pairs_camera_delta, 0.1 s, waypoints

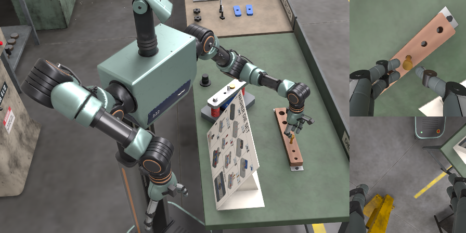R -26 261 1165, 7 71 70, 65 -57 51, 126, tips 0 -75 146, 12 74 147, -12 74 147. L 517 70 1787, 11 68 72, -70 57 -43, 24, tips 0 21 145, 12 -20 147, -12 -20 147. Base. Camera 2358, -7 -71 -70

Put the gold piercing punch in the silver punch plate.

R: position x=+0 y=+1 z=+0 index index_x=+0 index_y=+0 index_z=+0 middle middle_x=+0 middle_y=+0 middle_z=+0 | L: position x=+0 y=+7 z=+6 rotation rx=+0.1 ry=+0.4 rz=+0.1 grip=+1 thumb thumb_x=+0 thumb_y=+0 thumb_z=+0 index index_x=+0 index_y=+0 index_z=+0 middle middle_x=+0 middle_y=+0 middle_z=+0 | base forward=+0 left=+0 turn_left=+0.0
